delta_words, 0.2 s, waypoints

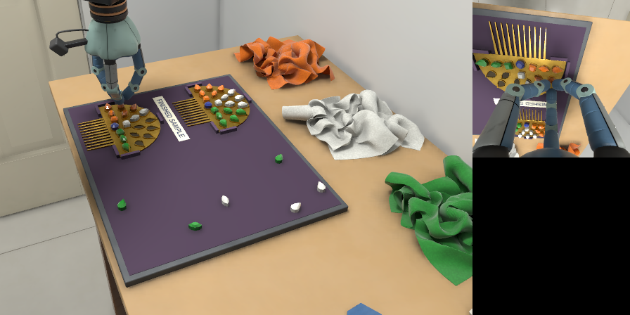R -195 487 766, 0 100 0, -1 0 100, 5, tips 0 -10 145, 9 5 145, -9 5 145. Base. Camera 1335, 2 63 77, 100 -3 0

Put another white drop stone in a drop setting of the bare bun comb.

R right 15 up 11 near 9 ccw 1 open 12t500494501i505503501m494502501
